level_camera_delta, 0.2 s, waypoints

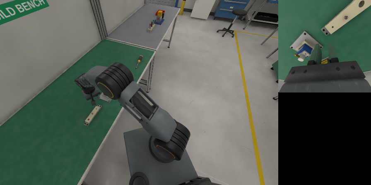R -313 641 393, 1 100 0, -80 1 -60, 22. Base. Camera 737, 0 82 57, 100 0 0

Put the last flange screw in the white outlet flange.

R478508454499466500500 B500500500
